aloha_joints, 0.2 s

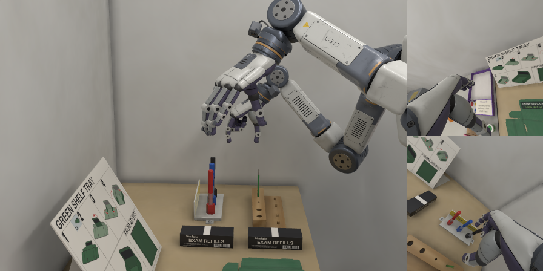R joints -7 27 59 123 38 -102 -9, 317 -567 239, 0 0 -100, 91 -42 0, 47, tips 15 4 125, 15 89 125, 7 43 74, -10 40 66, -21 39 60. L joints 92 12 -67 83 54 -98 61, 625 -8 452, 0 0 -100, -100 0 0, 96, tips 15 12 123, 21 -106 124, 4 -106 125, -13 -107 122, -28 -104 102. Torso joints 851. Base. Camera 1090 915 718, -38 -88 -27, -92 40 0
[1.599, 0.208, -1.164, 1.446, 0.935, -1.712, 1.065, 1.00, 0.015, 0.012, 0.123, 0.021, -0.106, 0.124, 0.004, -0.106, 0.125, -0.013, -0.107, 0.122, -0.028, -0.104, 0.102, -0.128, 0.464, 1.033, 2.146, 0.661, -1.780, -0.149, 0.49, 0.015, 0.004, 0.125, 0.015, 0.089, 0.125, 0.007, 0.043, 0.074, -0.010, 0.040, 0.066, -0.021, 0.039, 0.060, 0.851, 0.000, 0.000, 0.000]

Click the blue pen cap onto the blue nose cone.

done
